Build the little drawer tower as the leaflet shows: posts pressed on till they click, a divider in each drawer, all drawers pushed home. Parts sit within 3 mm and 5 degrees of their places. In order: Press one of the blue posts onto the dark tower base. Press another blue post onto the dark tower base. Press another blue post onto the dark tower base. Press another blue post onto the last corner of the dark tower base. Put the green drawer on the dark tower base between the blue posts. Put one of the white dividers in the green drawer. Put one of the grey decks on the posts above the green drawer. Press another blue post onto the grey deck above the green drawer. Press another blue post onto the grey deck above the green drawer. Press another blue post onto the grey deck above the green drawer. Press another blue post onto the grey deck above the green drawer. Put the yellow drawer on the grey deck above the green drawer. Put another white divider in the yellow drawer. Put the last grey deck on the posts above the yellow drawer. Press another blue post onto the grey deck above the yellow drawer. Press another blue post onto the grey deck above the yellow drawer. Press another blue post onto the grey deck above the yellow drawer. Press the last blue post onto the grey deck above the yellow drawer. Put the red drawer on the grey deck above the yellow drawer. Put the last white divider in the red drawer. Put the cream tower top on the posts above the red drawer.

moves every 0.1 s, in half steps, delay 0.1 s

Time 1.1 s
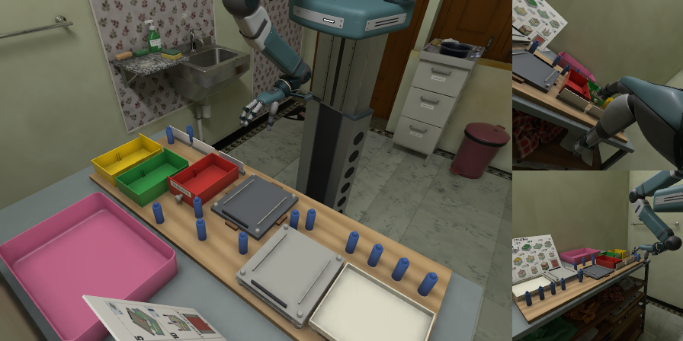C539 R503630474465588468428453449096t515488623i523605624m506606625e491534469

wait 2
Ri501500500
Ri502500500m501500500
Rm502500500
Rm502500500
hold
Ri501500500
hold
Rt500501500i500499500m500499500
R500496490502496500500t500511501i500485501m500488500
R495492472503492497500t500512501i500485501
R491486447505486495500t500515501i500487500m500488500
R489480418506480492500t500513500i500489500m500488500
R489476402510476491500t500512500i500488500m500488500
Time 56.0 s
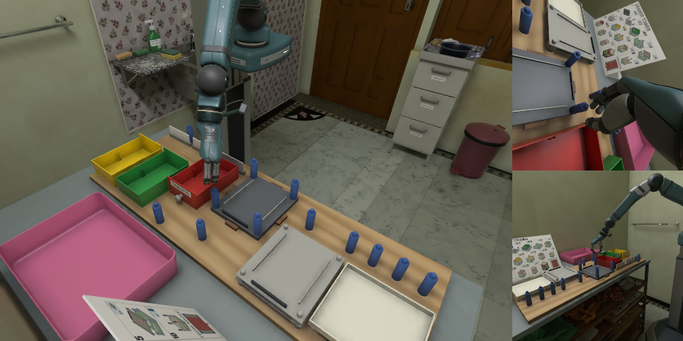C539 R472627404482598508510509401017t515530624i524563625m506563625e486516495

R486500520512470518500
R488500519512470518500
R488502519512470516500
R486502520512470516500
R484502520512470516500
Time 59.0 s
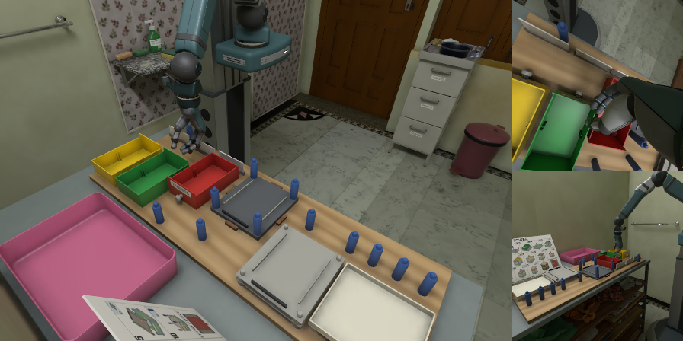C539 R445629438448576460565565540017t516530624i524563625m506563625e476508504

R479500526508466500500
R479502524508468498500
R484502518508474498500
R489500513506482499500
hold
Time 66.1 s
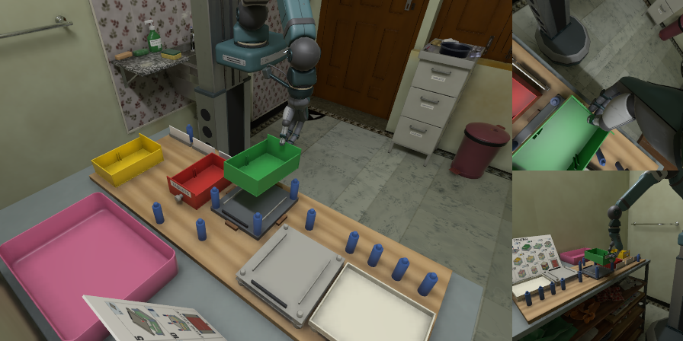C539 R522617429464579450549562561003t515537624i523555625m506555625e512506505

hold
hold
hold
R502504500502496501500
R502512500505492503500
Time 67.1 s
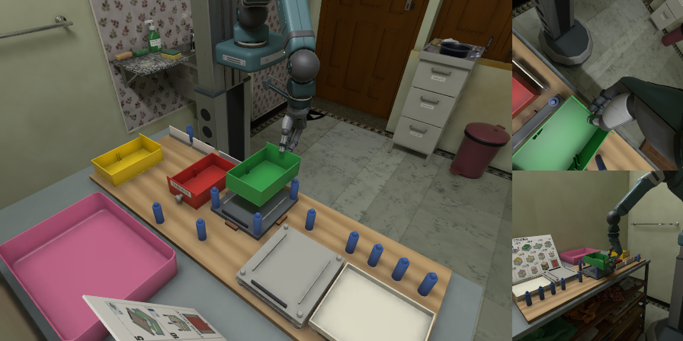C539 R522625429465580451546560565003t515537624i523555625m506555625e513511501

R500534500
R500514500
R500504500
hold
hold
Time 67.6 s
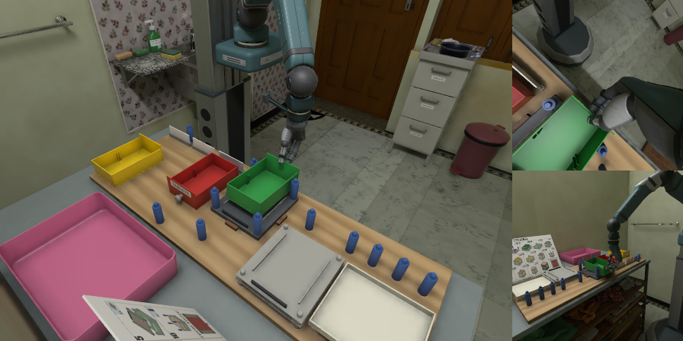C539 R522633429465580451546560565003t515537624i523555625m506555625e514515498

hold
R500502502
R500506502500502500500
R500512500
R500514498t501508498i500499500m499494497
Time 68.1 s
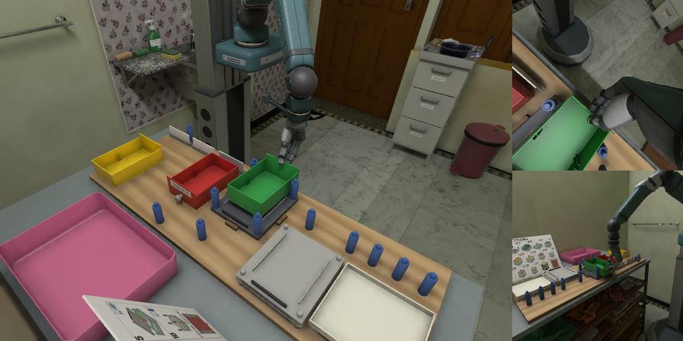C539 R522634429465580451546560565003t515537624i523555625m506555625e514516497

R497510497
R494504493502500501500
R493500489504500501500
R493498487504500501500
R488498484504500501500
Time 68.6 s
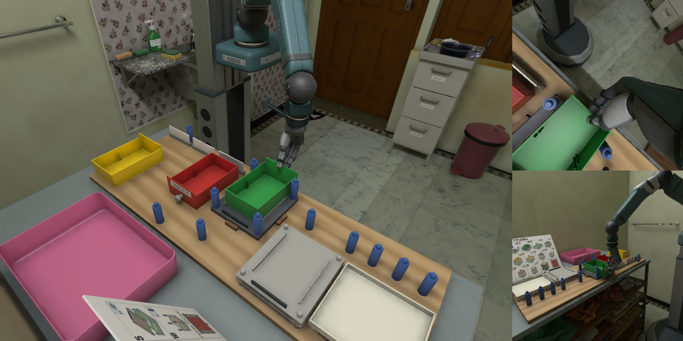C539 R521636427465581453546559566003t515536625i524555625m506555625e514519495

R481498482
R481498482
R487500487
R494500493500500500500
hold
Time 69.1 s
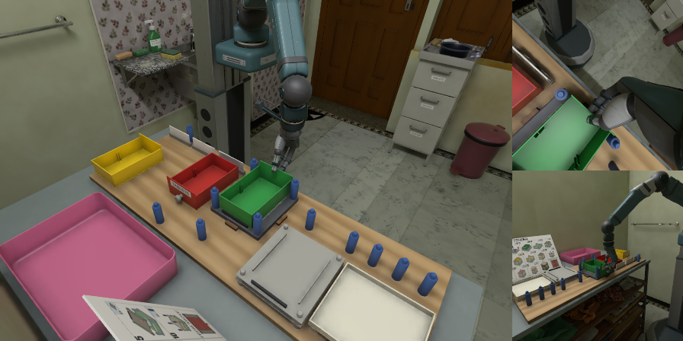C539 R517636423464582455546558567004t516536625i524555625m506555625e512522493

R500498498
hold
R500500498
hold
R500500498500500500500t499506498m500496498
Rt500502500i500499500m500498500
Rt500499500i500501500m500501500
Rt500497500i500503500m500503500
Rt500495500i500505500m500506500
Rt500494499i500507500m500507500
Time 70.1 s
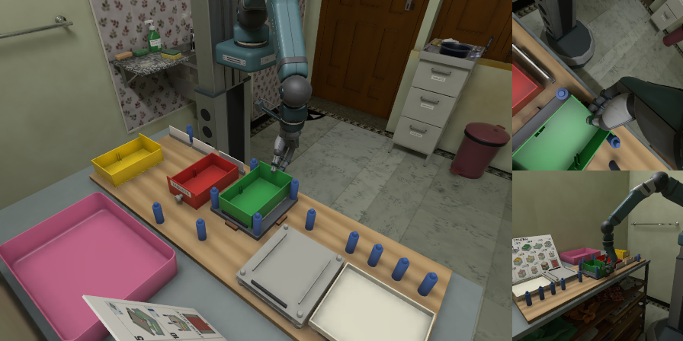C539 R517636422464582455546558568006t515535625i524557625m506556625e512522493

Rt500496499i500506500
R500500502i500503500
R500498502t499500500
R502482500t500501500
R500464500
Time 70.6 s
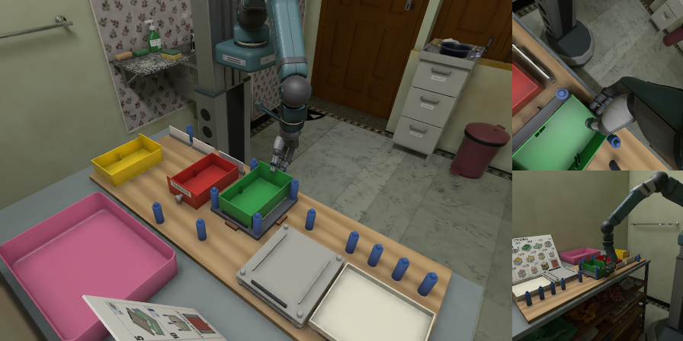C539 R517636423464582455546558568018t515530624i524563625m506563625e512522493

R497452503500504500500
R493450506498508500500m501501500
R486466512496514499500t500504500i500498500m500499500
R478484518494522499500t500499500i500501500m500501500
R471496523494530499500t500503500i500498500m500499500
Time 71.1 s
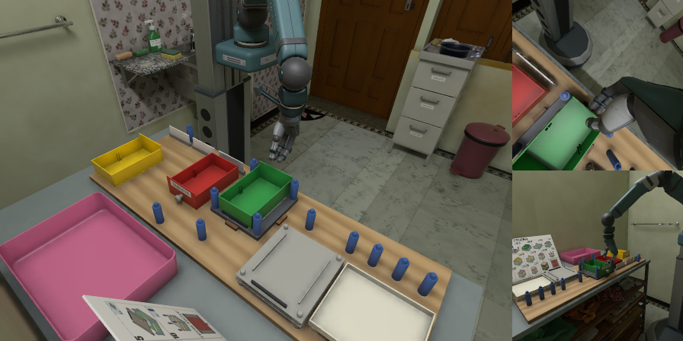C539 R516625424462581455550559564017t515531624i524563625m506564625e510514497

R467500526491534498500t500499500i500499500
R465502527491534498500i500499500
R465502525491534498500
R465502525491534498500
R465502525491534496500
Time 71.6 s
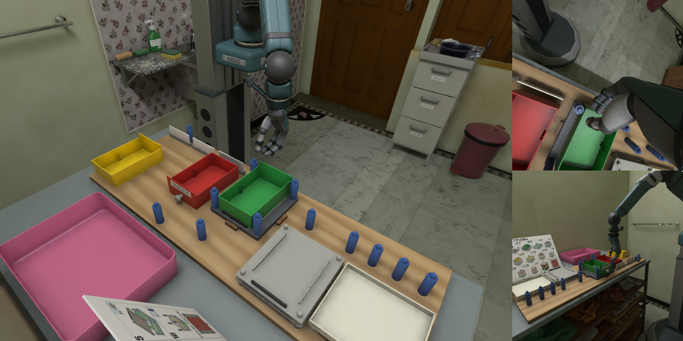C539 R507625430451579462565562544015t515532624i524562625m506563625e506508502

R467502524491534496500
R467502524491534496500
R467500524491534496500
R467502524491534496500
R467502524491534496500
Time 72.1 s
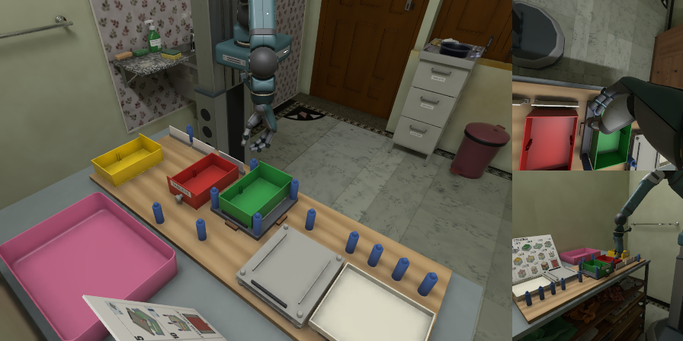C539 R497625438443577473578562511016t515531624i524562625m506563625e501503506

R467504524493534496500
R466502522492534494500
R466502522490534494500
R466502522490534494500
R466502522490534494500
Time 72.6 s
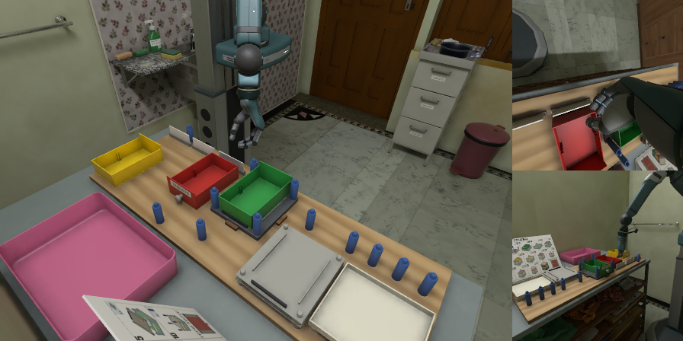C539 R487626445440579486579557480016t515531624i524562625m506563625e496499510

R466504522492534494500
R467502524492532494500
R466502522490532494500
R466502522490534494500
R464502523490534492500
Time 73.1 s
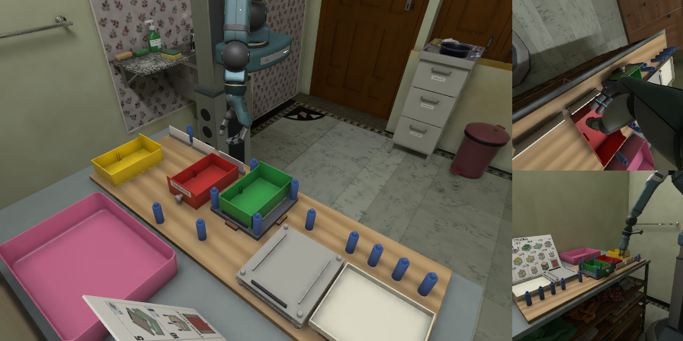C539 R479627452442582498572550451016t515531624i524562625m506563625e492497514

R464502523490534494500
R466502522490534492500
R466502522490532492500
R464502523490532494500
R464502523490532492500
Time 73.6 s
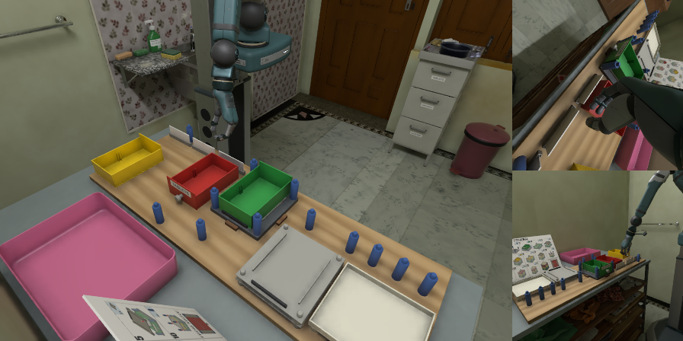C539 R470628458449586508555539426016t515531624i524562625m506563625e487495517

R464502523490534492500
R464502523490532492500
R464502523490532492500
R464502523488532493500
R467502524488532493500
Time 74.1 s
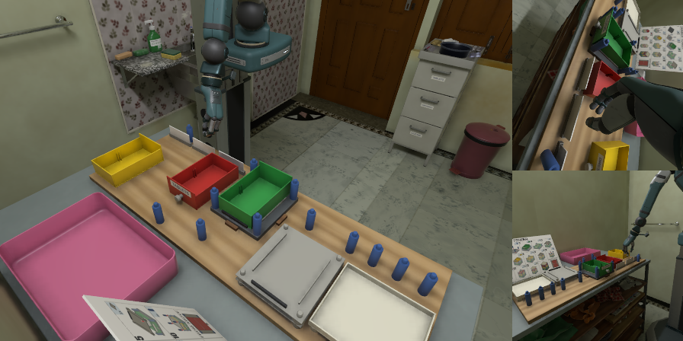C539 R461629464459590514531528409016t515531624i524562625m506563625e482493520

R467502524488532493500
R465502525488532493500
R464502523488532493500
R465502525488532493500
R465502525488532493500
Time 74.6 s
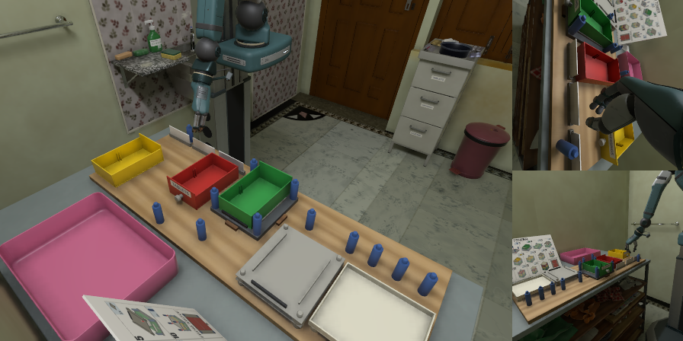C539 R454629470470594514506517402016t515531624i524562625m506563625e478493523

R465502527488532493500
R465504525486532493500
R465504525486532493500
R467502524488530493500
R479500517493518496500
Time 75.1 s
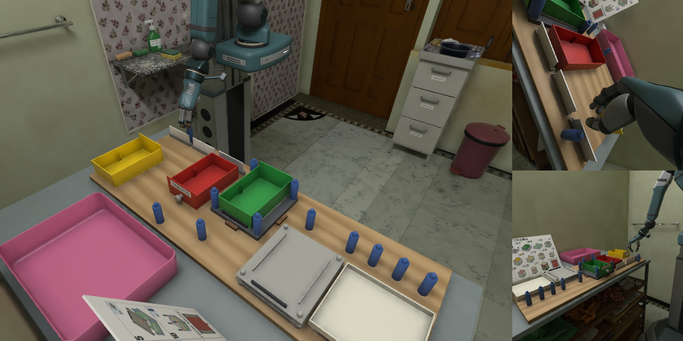C539 R444630477482598509473504404016t515531624i524562625m506563625e472493525

hold
hold
R498500500
R495500503498502500500
R484502512493514498500
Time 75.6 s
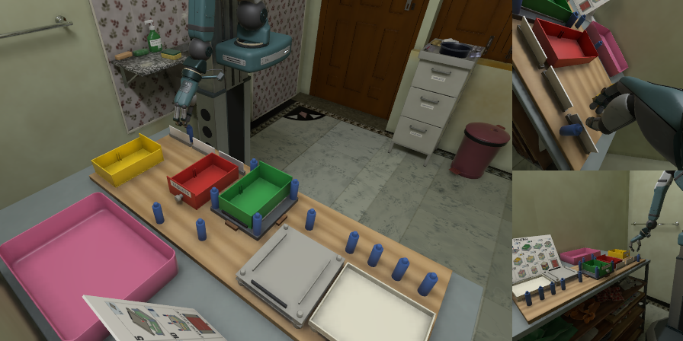C539 R442630479484599507466501406016t515531624i524562625m506563625e471493525

R474504521488526493500
R469506524486530493500
R469506524484530494500
R472506521486526495500
R478506518491520496500
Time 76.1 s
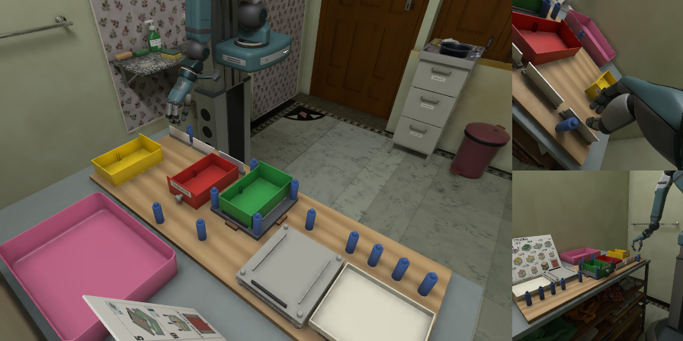C539 R436632483490600499446494416016t515531624i524562625m506563625e466495526

R488504511495512497500
R495502505
hold
hold
hold
R500510500
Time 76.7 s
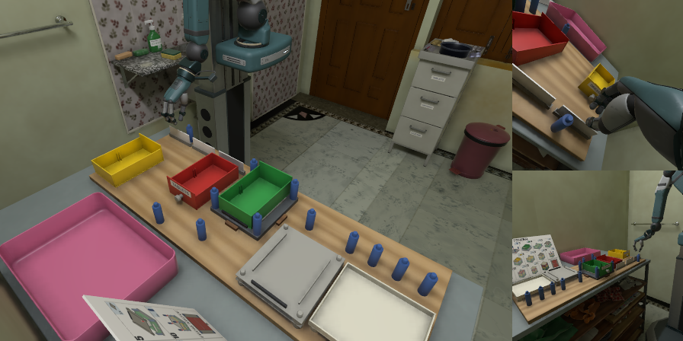C539 R433632485492600495438491422016t515531624i524562625m506563625e464496526

R500524500
R501540498500498500500
R501546498
R502542500
R502530501
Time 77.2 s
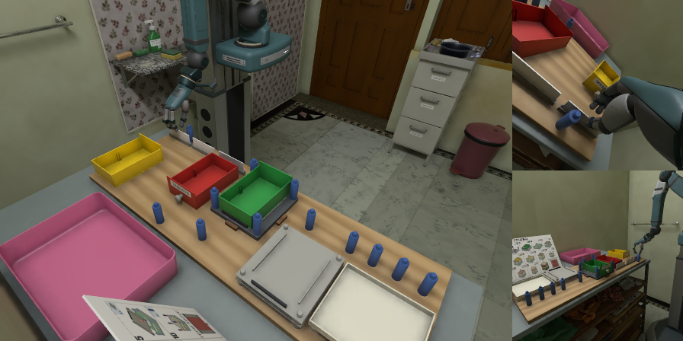C539 R433639485492600495439492422016t515531624i524562625m506563625e459502520

R500516502
hold
R500500500
Rt500504500i500495500m500496500
hold
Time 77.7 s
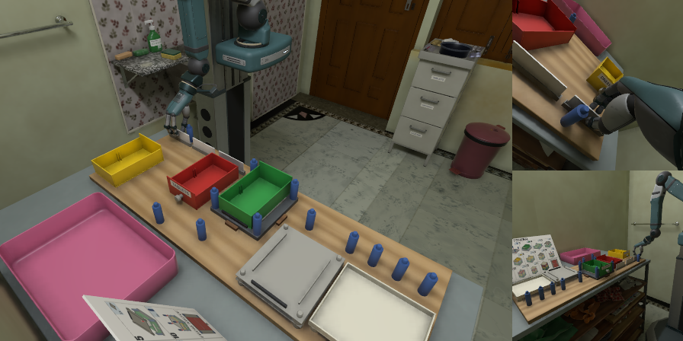C539 R433644485492600495439491421015t515531624i524562625m506563625e456506517

Rt500504500i500495500m500496500
Rt500504500i500495500m500496500
Rt500504500i500495500m500496500
Rt500504500i500495500m500496500
Rt500504500i500496499m500496500
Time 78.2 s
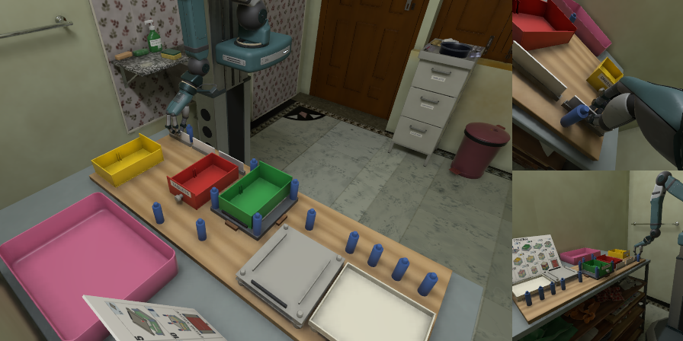C539 R433644485492600495439491421002t515538624i524554626m506556625e456506518

Rt500499500i500499499m500496500
Rt500503499i499497499m500499500
Rt501510496i498495498m500498498
Rt501517494i498492497m499496497
Rt502518494i498491497m499494497
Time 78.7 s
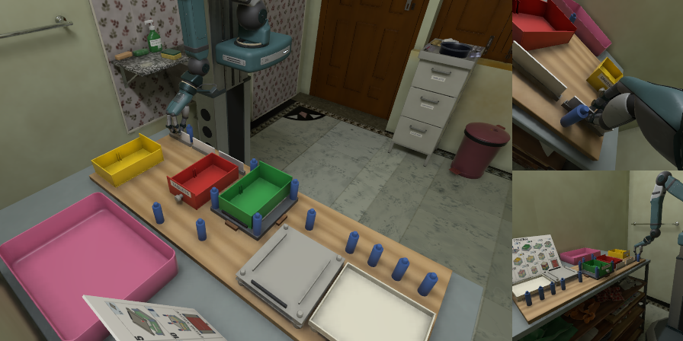C539 R433644485492600495439491421000t515539624i524553625m506553625e456506518

Rt502516494
Rm500494497
Ri497490496
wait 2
R500488500
R500472500
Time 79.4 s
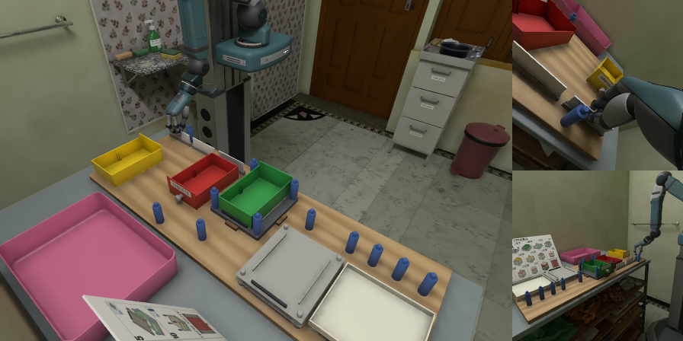C539 R433644485492600495439491422000t515540624i524552626m506553625e456506518

R500448500
R500430500
R497430495
R488442486500498502500
R475462471503496503500
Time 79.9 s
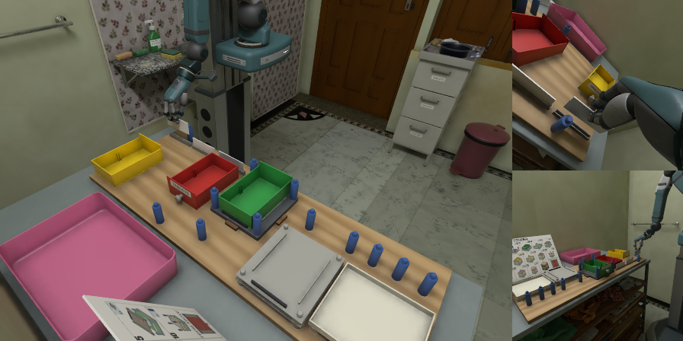C539 R433632485492600495439491421000t515540624i524552626m507553625e465494528

R461478458503496503500
R449486442503494503500
R443488433503492505500
R454490445503492505500
R469494464
